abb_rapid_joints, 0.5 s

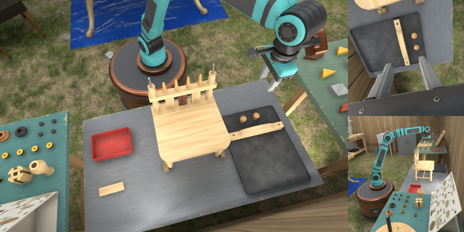R joints 42 21 67 0 92 -65, 657 -535 401, 0 0 -100, -40 92 0, 46. Base. Camera 460 -1000 970, -13 45 -88, 98 18 -6
MoveAbsJ [41.9,20.5,67.1,0.1,92.1,-65.4], vmax, fine, tool0;
g_MoveTo 45.7;
Set_base [0.0,0.0,0.0];

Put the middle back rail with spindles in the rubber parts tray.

MoveAbsJ [48.5,10.3,76.9,0.1,92.6,-72.0], vmax, fine, tool0;
Set_base [0.1,0.0,0.0];
